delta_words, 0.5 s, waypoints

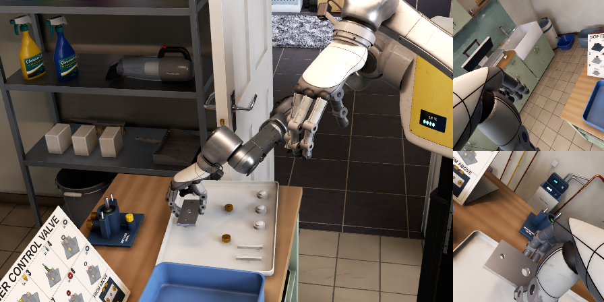R -156 974 1379, 1 100 0, -99 1 12, 46, tips 13 18 134, 25 79 135, 7 80 135, -11 45 61. L 122 470 866, 0 100 0, 70 0 71, 104, tips 9 10 133, 25 -112 135, 7 -113 135, -11 -113 131. Base. Camera 1096, -3 50 87, 100 5 0

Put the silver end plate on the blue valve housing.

R left 115 up 28 away 40 cw 1 tipleft 1 close 15t504538489i498480495m499480493r500501499 L right 0 tipaway 0 B500500500
